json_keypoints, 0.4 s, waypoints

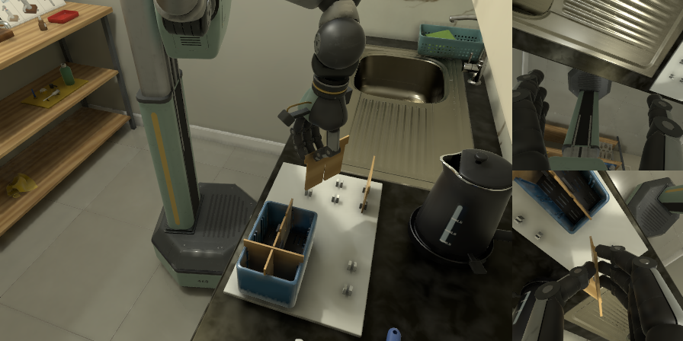R 382 -566 235, -6 11 -99, -62 77 12, 0, tips 0 -10 144, 23 6 146, 0 6 146, -23 6 146. L 482 -63 342, 0 0 -100, 0 -100 0, 126, tips 0 76 145, 23 -74 147, 0 -74 147, -23 -74 147. Base. Camera 311 -1156 693, -6 75 -66, 100 7 -1
{"right": {"points": [389.9, -578.6, 354.5, 388.5, -573.5, 234.2, 376.1, -558.0, 236.7], "thumb": [0.0, -10.0, 143.7], "index": [23.0, 5.9, 145.7], "middle": [0.0, 5.7, 146.4], "ring": [-23.0, 5.9, 145.9]}, "left": {"points": [481.7, -62.9, 462.2, 481.5, -135.6, 342.0, 481.5, 10.5, 342.4], "thumb": [0.0, 75.7, 144.9], "index": [23.0, -74.1, 146.5], "middle": [0.0, -74.1, 146.5], "ring": [-23.0, -74.1, 146.5]}, "base": [0.0, 0.0, 0.000]}

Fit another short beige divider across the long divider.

{"right": {"points": [322.9, -644.8, 358.9, 323.9, -639.6, 238.6, 321.7, -619.5, 241.1], "thumb": [0.0, 11.4, 131.5], "index": [23.0, -4.5, 140.3], "middle": [0.0, -8.0, 140.3], "ring": [-23.0, -5.8, 141.0]}, "left": {"points": [482.1, -61.5, 462.0, 481.9, -134.2, 341.8, 481.9, 11.9, 342.2]}, "base": [0.0, 0.2, 0.000]}
